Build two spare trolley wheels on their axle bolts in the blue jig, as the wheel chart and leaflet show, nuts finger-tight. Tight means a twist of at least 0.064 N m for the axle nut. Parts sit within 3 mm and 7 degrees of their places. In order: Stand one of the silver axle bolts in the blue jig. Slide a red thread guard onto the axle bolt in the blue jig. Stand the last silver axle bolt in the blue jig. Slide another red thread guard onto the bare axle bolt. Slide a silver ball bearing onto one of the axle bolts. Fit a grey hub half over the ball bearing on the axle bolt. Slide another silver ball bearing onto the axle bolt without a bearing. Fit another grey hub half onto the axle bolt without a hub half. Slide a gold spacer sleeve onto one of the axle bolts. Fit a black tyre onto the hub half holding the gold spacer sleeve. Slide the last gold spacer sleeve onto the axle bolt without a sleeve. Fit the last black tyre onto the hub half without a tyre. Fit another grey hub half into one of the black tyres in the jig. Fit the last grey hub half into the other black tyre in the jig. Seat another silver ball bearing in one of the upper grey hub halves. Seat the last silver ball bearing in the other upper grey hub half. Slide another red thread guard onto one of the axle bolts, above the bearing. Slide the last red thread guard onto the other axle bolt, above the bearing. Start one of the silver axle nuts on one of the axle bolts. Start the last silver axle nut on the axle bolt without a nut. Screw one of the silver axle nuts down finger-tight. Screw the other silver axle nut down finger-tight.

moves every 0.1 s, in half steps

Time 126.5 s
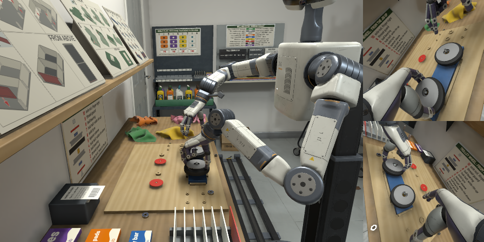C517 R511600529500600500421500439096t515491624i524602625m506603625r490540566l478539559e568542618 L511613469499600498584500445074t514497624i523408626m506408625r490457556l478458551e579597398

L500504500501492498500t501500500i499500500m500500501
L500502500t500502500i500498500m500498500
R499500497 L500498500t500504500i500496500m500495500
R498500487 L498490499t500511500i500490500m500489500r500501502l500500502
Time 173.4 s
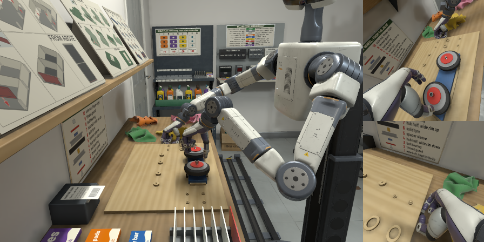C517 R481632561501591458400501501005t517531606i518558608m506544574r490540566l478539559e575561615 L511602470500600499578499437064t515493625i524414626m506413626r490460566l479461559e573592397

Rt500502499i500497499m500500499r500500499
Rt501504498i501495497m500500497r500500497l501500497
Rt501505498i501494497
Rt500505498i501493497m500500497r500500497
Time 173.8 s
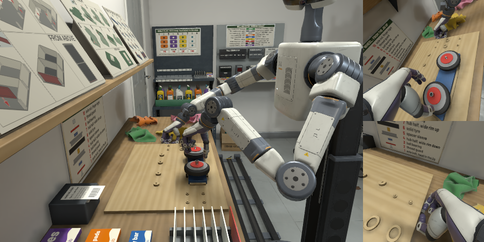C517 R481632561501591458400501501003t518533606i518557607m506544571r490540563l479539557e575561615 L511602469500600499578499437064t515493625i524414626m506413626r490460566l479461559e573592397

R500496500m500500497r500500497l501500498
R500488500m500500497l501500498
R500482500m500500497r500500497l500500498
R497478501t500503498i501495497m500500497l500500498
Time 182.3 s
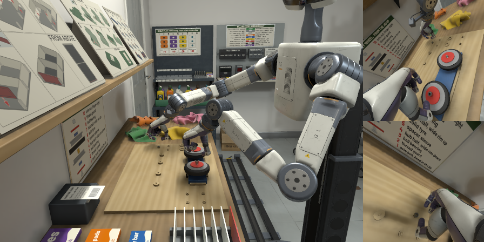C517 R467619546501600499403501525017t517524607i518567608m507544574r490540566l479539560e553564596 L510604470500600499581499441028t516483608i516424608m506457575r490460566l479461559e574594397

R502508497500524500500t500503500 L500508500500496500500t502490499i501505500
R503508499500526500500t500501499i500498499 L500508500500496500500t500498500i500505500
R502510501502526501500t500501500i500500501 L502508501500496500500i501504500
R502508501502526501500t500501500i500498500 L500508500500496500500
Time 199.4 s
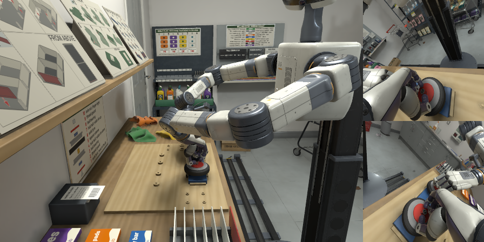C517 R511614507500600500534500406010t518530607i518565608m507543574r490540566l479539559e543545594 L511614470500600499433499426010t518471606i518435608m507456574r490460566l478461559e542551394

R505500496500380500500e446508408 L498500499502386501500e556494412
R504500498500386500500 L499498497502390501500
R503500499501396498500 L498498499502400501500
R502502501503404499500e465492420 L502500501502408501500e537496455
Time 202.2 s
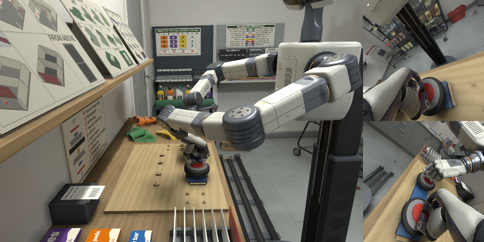C517 R510614508500600501479501402002t518534606i518558608m507545563r490542556l478542551e548541601 L511614470499600501404500471002t518465606i519442608m507455563r490458556l478458551e538555406

R504504500500576500500e537560520 L502502501498576499500e474476554
R504504500500582500500e543592510 L500502500498580499500e472456553
R503504502501596503500e539602494 L501502498498592499500e474450554
R502502504501600503500 L501502498500594500500e477452549
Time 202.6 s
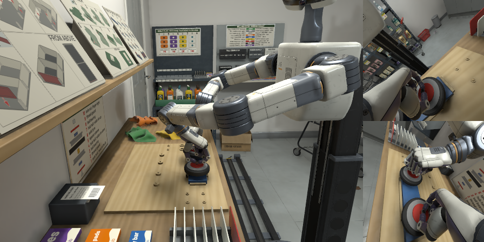C517 R511614508501600500432501427002t518534606i518558608m507545562r490543556l478542551e555555603 L511614470500600500403500524002t518466606i519442608m507455563r490458556l478458551e533549416

R501502503499570502500 L501502498500566500500
R500502500499532502500
hold
R501500498502500501500
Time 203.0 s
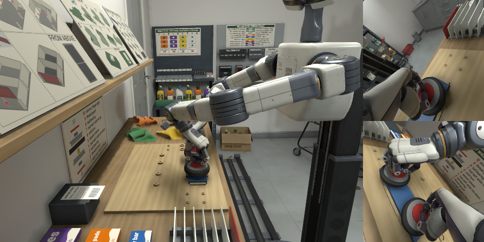C517 R511614508500600499412499452002t518534606i518558608m507545562r490543556l478542551e556562601 L511614470500600501414500551002t518465606i519442608m507455563r490458556l478458551e531545420

Rt501514493 Lt502486493r500499500
R501502498502502501500t500507497i501493497 L500502500500502500500t501493497i501507496
R501502498500506500500t500499500i500500501 L500502500500506500500t500501500i500500501r500501500
R501502498501502498500t500497500i500502500 L500502500500502500500t500503500i500498500r500501500
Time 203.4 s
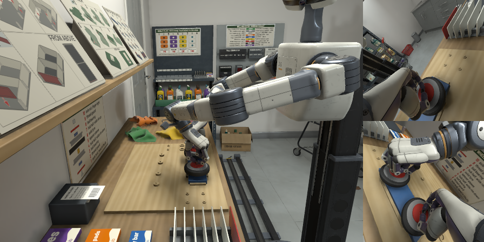C517 R511614508499600500412499453003t518534606i518558608m507545562r490543556l478542551e556563600 L511614470500600500415500553002t518466606i520442608m507455563r490457556l478458551e531545420

R500502500500490500500t500495501i499504500 L500502500500490500500t500505502i500495500
R498500499500464500500t500495501i499505499 L500500500500464500500t500505500i499493499m500501503r500501502l501501502
R500500500500432500500t500498500e496452521 L500500500500434500500m500501506r500501504l500501503
R498500499501412498500i500503500m500499504r500499502l500499501e483430520 L499500502500414500500t500500499i499498500r500501507l501502506
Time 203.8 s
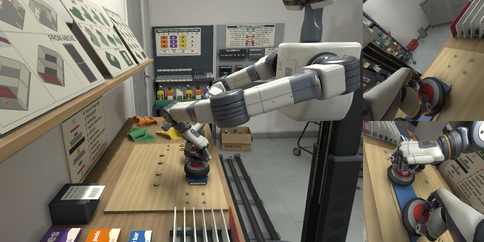C517 R511615508500600500424500435011t518529607i518563608m507545562r490543556l478542551e555559602 L512614470500600500406500534011t518472606i519435608m507456566r490459558l478459552e532547418

R498500499500412500500m500499506r500500504l500499503e469412509 L497500501500414500500t500499500i499500500m500500506l500501503
R497498498498418499500m500500506r500499503l500499503e460408497 L497500501500420500500m499500506r500500504
R497498501500422500500m500500506r500498506l501498506e462426486 L500500500502424501500l500500502
R497498501500422500500m500499505r500498505 L500500500502426501500r500500502
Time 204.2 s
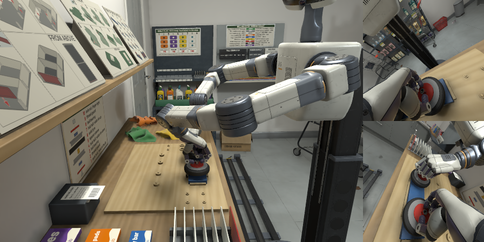C517 R511615508500600501464501407011t518529606i518565608m507545569r490542560l478540554e549543602 L511614470500600499401500486010t518471606i518435608m506456573r490459563l478460556e535549408

R499498497498420499500m499499504r500500503l501499504 L500500500503424499500m500500501r500500502e524506437
R500498496498416499500r500500502 L498500499501420498500l500500501
R500500496498402499500r500500502 L498500499500408500500l501500501
R502500497498390499500m500500501l500500501e456520431 L498500499500396500500e548502414
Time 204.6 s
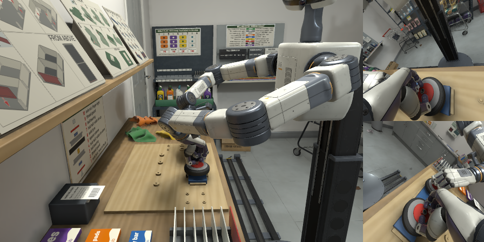C517 R511614507500600501525501403010t518529606i518565608m506543573r490541565l479539559e544545596 L511614470500600499427499432010t518470606i518435608m506456574r490459566l478460558e540550396

R502498497498382499500 L498500499502388501500
R502498497500382500500 L499498497502386501500l500501501
R502500497502390501500e453498408 L501498498502394501500e546482432
R503500499502400501500 L500500500502404501500
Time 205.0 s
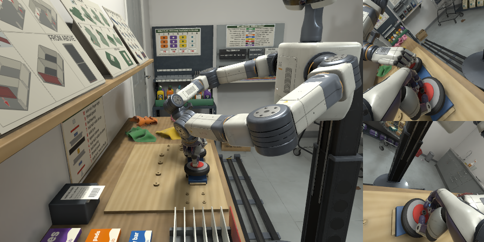C517 R511614506500600499585500447010t518529606i518565608m506543574r490541566l479539560e535547580 L511614470500600499491499400010t518470606i518435608m506456574r490459566l478461559e550549381

R501500503502406501500 L500500500502412501500e535504463
R501502503503408499500 L502500501502414501500e543544472
R502502501503410499500t500504500i500496500 L503500499502414501500t500497500i500504500e551580486
R502500501502402501500t499505500i500495500 L501500498500406500500t500495500i500505500e551602505
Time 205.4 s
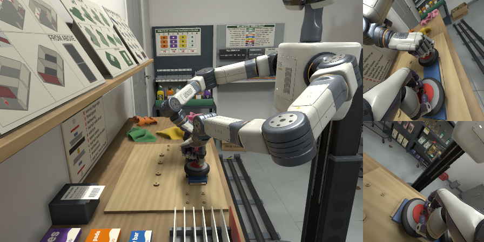C517 R512614507501600499600499505009t518530606i518564608m506543574r490541566l479539560e530545566 L511614470500600500546500411009t518470606i518436608m506456574r490459566l478461559e557555375

R501500503501392503500t500504500i501495500e483476443 L499500497500394500500i501505500
R501500503502414501500i501495500 L498500499499414502500i501505500
R499500502503448502500t500497500i500495500 L497498501501448503500i500503500
R499502502502484501500t500499499i500498499 L497500501499482502500t500499498i500504497
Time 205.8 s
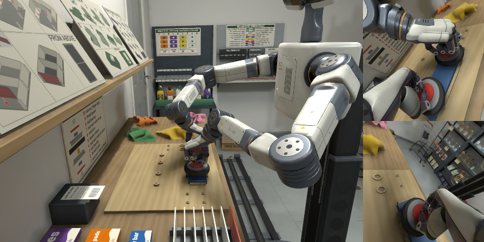C517 R512614507500600500582500557004t518532607i518558609m506543574r490541566l479539560e527542558 L511614470500600501585501448003t517466607i518441609m506456574r490459566l478461559e562568379

R500502500502506501500t500506497i501494496m500500498r500500498l500501498 L499502502498506499500t501493495i501508494m500500497r500500497l501499498
R498502499500542500500t501513493i502490493m500500497r500500497l501500497 L502502501498540499500t502487492i503513492
R498500499500578500500t501515492i502488492m500500497l501500497e509512536 L502500501498576499500m500500497r500500497l501500497
R497500501500600500500m500500497r500500497l501500497 L500500500500596500500t501486493i502514493m500500497r500500497l500500498
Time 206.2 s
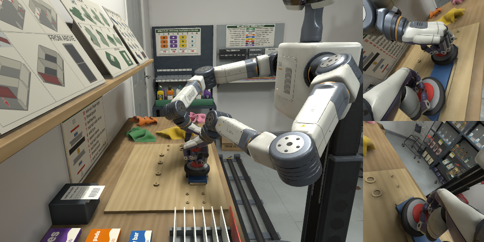C517 R512614507500600500590500544002t518534606i519557607m506543572r490541563l479539557e528544560 L511614470500600500577500437001t518466605i520442607m506456571r490459563l479460557e561564377

R497500501500602500500t502515493i501486492m500500497r500500497 L499500502500598500500t501486493m500500497l500500498
R497500501500600500500m500500497l500500498e523512570 L499500502500596500500m500500497r500500497l500500498
R499500502500600500500m500500497r500500497l500500498 L502502501500598500500i500514492m500500497l501499498e470490526
R497500501499604502500 L502502501501600498500m500500497r500499497l501499498
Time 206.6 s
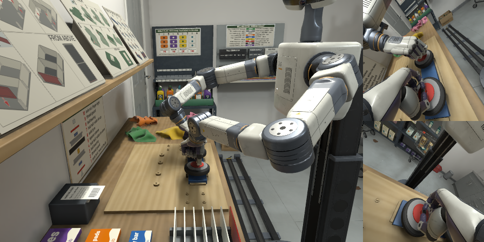C517 R511614507500600501596500471001t517534606i518558608m506543568r490541560l479539554e532546573 L510614470499600499516499401001t518466606i521442608m506456567r490460560l479460554e556557378

R497502501497610501500m500500497r500501497l500501498e541506593 L502502501501606498500
R497502501497616501500 L502502501500612500500t502485492m500500497r500499498l500500498
R498502503498622499500m500500497l500501498 L502502501500618500500
R500502504500622500500m500501498r499501499l500501499e553484586 L502502501500620500500
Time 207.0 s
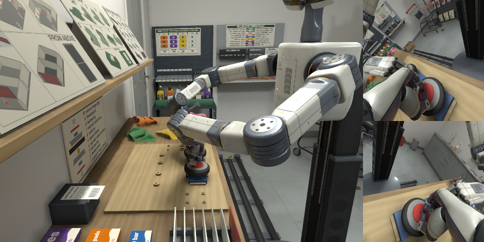C517 R511614507500600501550501414001t517534606i518558608m506544564r490541557l479540552e540546590 L511614470499600500447500415001t518466606i518442608m506456564r490459557l479459552e547559390

R500502504499608502500 L502502501498606499500m500499499r500499499l500499499
R501502503499594502500 L501502498498592499500e455474573
R501502503499582502500r500501499l500501499 L501502498497580501500
R503502502499580502500e529510529 L501502498497578501500
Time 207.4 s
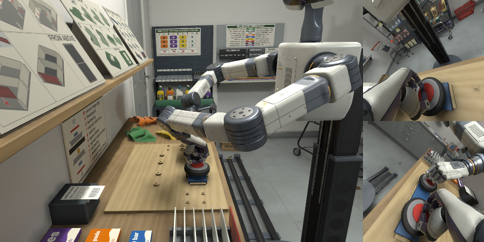C517 R510614507500600501487501401002t517534606i518558608m506544563r490542556l478541551e547542600 L511614470500600501407500463002t518466606i518442608m506455563r490458557l478458551e538555404

R504502500499580502500e538550526 L500502500497578501500
R503502502499580502500e544582516 L500502500497578501500e475474555
R503504502500590500500e548608499 L500502500497588501500e473452556
R501502503500606500500t503513493i503487492m500501500e540614477 L501502498500602500500t502487493i503513492r499499499e473446556
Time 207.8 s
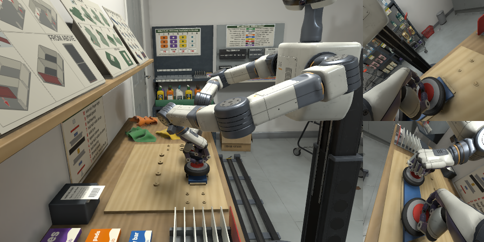C517 R511614508500600500445500417002t517534606i518558608m506544563r490543556l478542551e554554604 L511614470500600501400499508002t518466606i518442608m506455563r490458556l478458551e533550415

R501502503499592502500t501506497i501494497 L499502497498586499500t501494497i501506497
R501502503501556503500t500499500i500501500m500499500 L501502498498550499500t500501500i500499500r500501500
R500502500502516501500t500497500i500503500m500499500 L498502499500514500500t500503500i500497500r501501501
R499500497502492501500t499495500i499504500 L500502500500490500500t500505500i500495500
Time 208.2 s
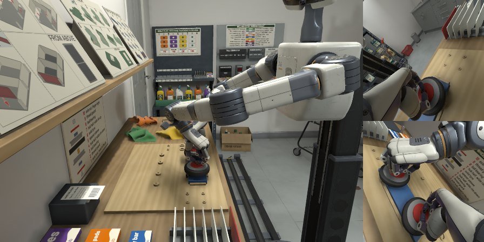C517 R511614508500600499412500453004t517533606i518559608m506544563r490543556l478542551e557565600 L511614470500600500415500553004t518467606i518441608m506455563r490458556l478458551e531545420

R499500497502456501500t500494502i499506500m500500504r500499502l500499501 L500500500500458500500t499506502i499494500m500501504r500501502l500501501
R501502498503420499500t500498500m500500506r500498506l501498505e487440525 L500500500500424500500t499502501m500502507r500503503l500502505
R501500498500402500500i500502500m500500506r500500505l500499504e471406524 L497500501500406500500m500501508r499501506l500501504
R497498498498406499500m500500506r500499503l501498504e457396509 L498500499500408500500t500499499m500500506
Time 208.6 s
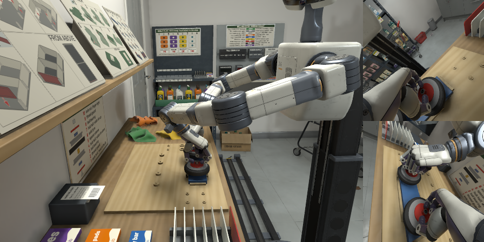C517 R512615508500600501439501421011t517529607i517565608m506544569r490541561l478540554e555556603 L511614470500600500401500515010t517471607i517435608m506457569r490460560l478460555e533548415

R496498500498414499500m500500505r500500502l501499504e459416494 L498500499500416500500i500501499m500499504r500500503l500500502
R496498500500416500500r500500502l501499504 L500498500502418501500m500500503r500500502
R498498499499418502500m500500502r500500502l500500502 L499500502503420499500i500501500m500500502r500500502l500500502e525506436
R502498497498416499500r500500502l500500502 L500500500503420499500r500500502
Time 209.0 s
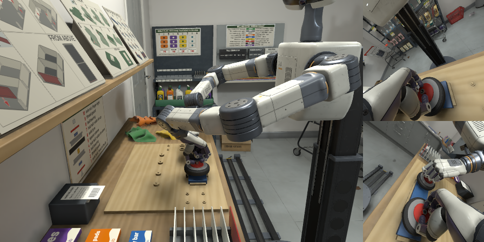C517 R511615508500600501490501400010t517529606i518565608m506544573r490541563l479539559e548545601 L511614470500600500408500460010t517471606i518435608m506457574r490460564l478460557e537550404

R499498497498406499500r500500502 L498500499500410500500r500500502l501500502
R500500496498392499500r500500502e455516432 L498500499500398500500e545504415
R502500497500382500500r500499501 L497500498502388501500
R503500495500380500500r500499501 L499500497502386501500l500501501
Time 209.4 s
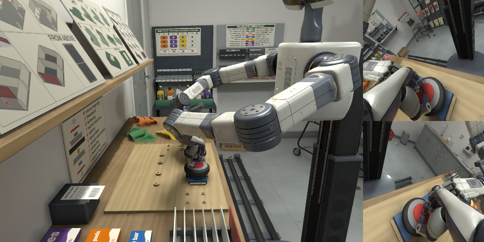C517 R511615507499600500555500416010t517529606i518565608m506544574r490541566l479539560e541548590 L511615470500600499451499413010t517471606i517435608m506457574r490460566l479460559e544551389

R504500498501388498500e450498406 L499500497502392501500e548486429
R503500499501398498500 L500500500502402501500
R501500503502406501500 L500498500502410501500e535496458
R502502501502408501500 L503500502502412501500e542534470
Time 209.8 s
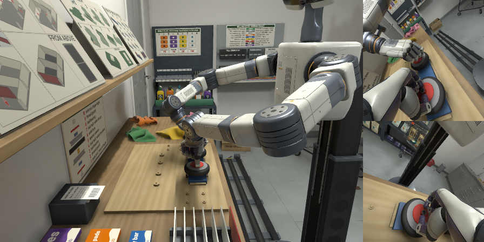C517 R512614507500600499596499471010t517529606i518565608m506544574r490540566l479539560e533548573 L510615470500600499517499401010t517471606i517435608m506457574r490460566l478461560e552549377

R502500501502410501500 L502500501502416501500e548570483
R502500501503404502500t500505500i500495500 L500500500502408501500t500495500i501505500e553600502
R502500501503394502500 L499500497500396500500e544602520
R500500500502404501500i501495500e485476448 L499498497499406502500i501505500
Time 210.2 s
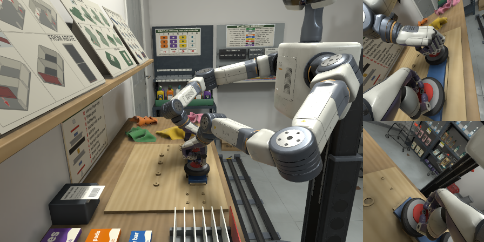C517 R512614507500600499594500533005t517532606i518561608m506544574r490540566l479539560e529545562 L511615470501600500569500428004t517468606i518439608m506457574r490460566l478461560e561564377

R499500502502436501500i501494500 L498498499499438502500t500498500i500505500
Rt500497500i501494500e493480484 L497500501499474502500i500500499
R501502503502500501500t500500499i500497498e496482495 L499502502500498500500t501498497i501505496m500500499r500500499l501500499
R500500500500530500500t501508496i501494495m500500498r500500498l500500498e499490506 L500502500498528499500t501491494i502510493m500500497r500500497l501500497
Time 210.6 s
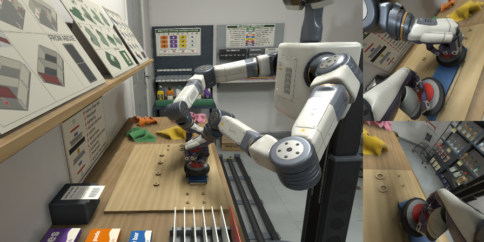C517 R512614507500600500582500558004t518531606i519557609m506544574r490540566l479539560e527541557 L510614470500600501586501449002t518466606i519441607m506457574r490460566l479461559e563570379

R498502499500568500500t501515492i502490492m500500497r500500497l501500497 L500502500498566499500t502487492i503514492
R496500500500596500500t502514492i503488492m500500497r500500497e511514547 L499500502500592500500m500500497r500500497l501500497
R497500501500606500500t502515493i503486492m500500497r500500497l501501497 L499500502500602500500t502486492i503514493m500500497r500500497l501499497
R497500501500604500500i503485492m500500497r500500497 L499500502500600500500m500500497r500500497
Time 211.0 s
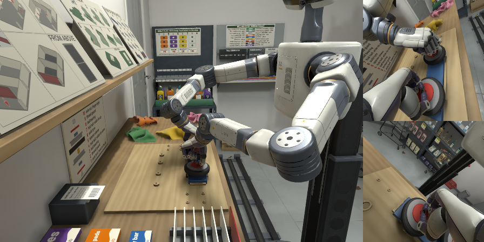C517 R512614507500600500600500508002t518534606i518558608m506544570r490540562l479539557e529543565 L511615470500600499550499413002t518466606i518442607m506457570r490460562l479461555e560561376

R497500501498602499500t501515492m500500497r500500497l500500498 L500500500500600500500t501486492m500500497r500500497l500500498
R496502502498604499500m500500497r500500497l500500498 L500500500502602501500m500500497r500500497l500500498
R498502503500610500500 L502502501501608498500
R498502503499616502500i503485491m500500497r500501497l500501498e546502596 L501502503501612498500m500500497r500499498l500499498
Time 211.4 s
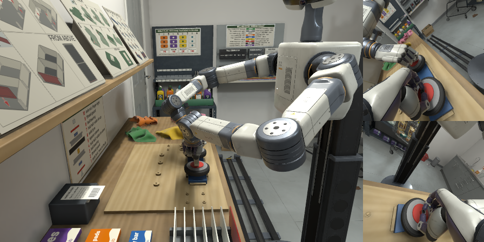C517 R511614507500600501582500443002t517534606i519557608m506544567r490540559l479540554e535546580 L511614470499600500486499401002t518466606i518442607m506457566r490460559l479460553e553558382

R498502503499620502500 L502502501501616498500
R497502505499622502500m500500497l500501498 L502500501500618500500
R500502504500612500500e547478573 L502500501498610499500m500499499r499499499l500499499
R500502504499594502500m500501498r500501499l500501499 L502500501498594499500e453478577
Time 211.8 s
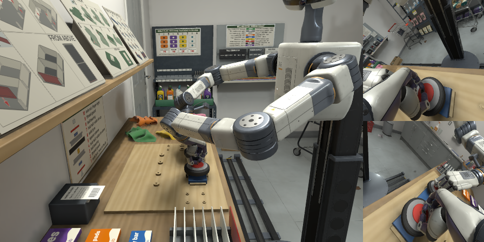C517 R511614507500600501518501402002t517534606i518557608m506544563r490541557l478541552e544544596 L511614470499600500423500437002t518466606i518442607m506456564r490459557l479459551e542558397

R501502503499582502500 L500500500498582499500
R502504504499576502500 L501500498498576499500t501485491m500499499r500498499
R505504503500576500500r499502499e529524525 L501502498498574499500e474484557
R505502503500574500500e537562520 L500502500498572499500
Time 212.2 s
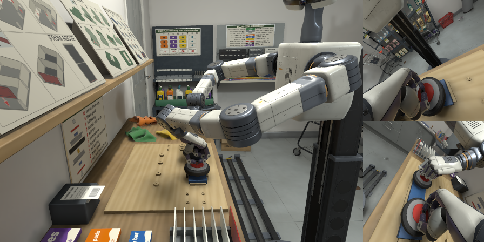C517 R510614507500600500472500404002t517534606i518557608m506545562r490542556l478542551e548542602 L511614470500600500402500478002t518466606i518442608m506455563r490458556l478458551e536554409

R503504502500582500500e545598511 L500500500500578500500e474462550
R503504502502596501500e545614492 L502502501500592500500e472450553
R502502504501600503500 L501500498499594502500
R501502503499570502500 L500500500498564499500
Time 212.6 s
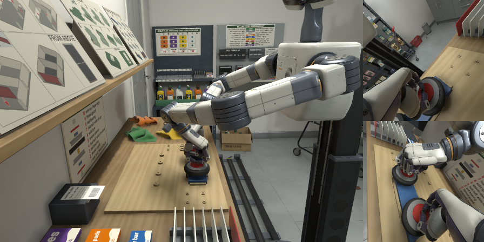C517 R511614508501600500420501440002t517534606i518557608m506545562r490543556l478542551e556560602 L511614470500600501408499540002t518466606i518442608m506455562r490457556l478459551e532547418

L500500500498528499500
R500502500502506501500
hold
R503500499
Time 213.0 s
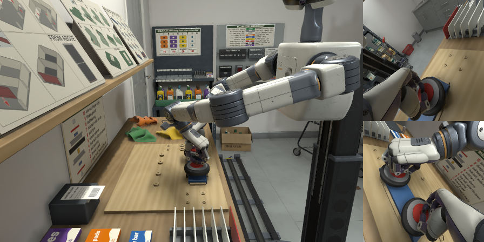C517 R511614508500600500413500451002t517534606i518557608m506545562r490543556l478542551e556563600 L511614470500600500414500551002t518466606i518442608m506455562r490457556l478459551e531546420

Rt502513493i503486492 Lt501487492i502513493
R503502499500502500500t501506497i501493497 L500500500500502500500t500494497i501506497
R503502499500506500500t500499500i500501500 L500500500502506501500t500501500i497499500
R503502499500500500500t500497501i500503500 L500500500500500500500t501504501i494496500
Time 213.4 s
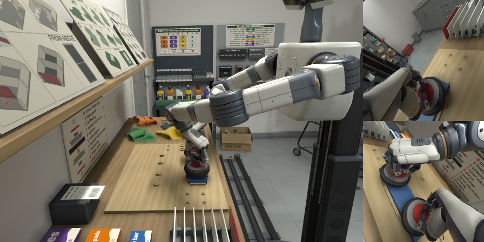C517 R511614508499600500412499452002t517534606i518558609m506545562r490543556l478542551e556563600 L511614470500600500414500552002t516466606i522443608m506455562r490457556l478459551e531546420

R500500500500490500500t500495501i500504500 L500500500500490500500t501505501i498495500
R497500501501458498500t500494500i499507499m500499504r500499502l500499501 L500502500500458500500t501505501
R498502499501420498500t500498499m500498507r500498506l500499503e488440523 L500502500502424501500t500502500i499496500m500501502r500501502l500501501e509512463
R499500497500402500500i499503499m500498508r500499504l500499503e471406520 L498500499500406500500m500501507r500502504l500501503
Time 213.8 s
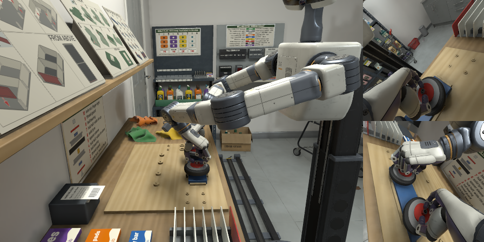C517 R511615508501600501426501432011t517528606i517565608m506544566r490542558l478541552e556559602 L512615470500600500405500530010t517472607i518437608m506455563r490457556l478459551e532548417

R497498498499408502500m500500506r500497504l501498506e459398505 L498500499500410500500m500502507r500501503l500502506
R496496500497416501500t500501500i500499500m500501505r500498504 L498500499501418498500m500501507r500501506l501501505
R496498500498420499500l501499504e467450482 L500500500503422499500m500500505l501500502
R497496498498420499500 L499500502502424501500r500501505l501500502
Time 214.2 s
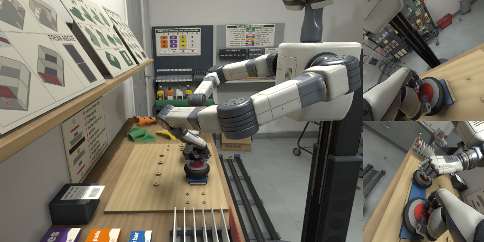C517 R511615508500600501476501403010t517529606i517565608m506544573r490539564l479539558e549544602 L511615470500600500404500474010t517471607i517435608m506457572r490459563l479460557e535550407

R498498496500420500500r500500502 L500500500500424500500r500500502l500501502
R499500497498410499500l500500501 L498500499500414500500m500500501r500500502l500501502e535506428
R502500497498396499500r500501502 L498500499502400501500m500500501l500500502
R502498497498384499500r500501501 L498500499502390501500e550498411
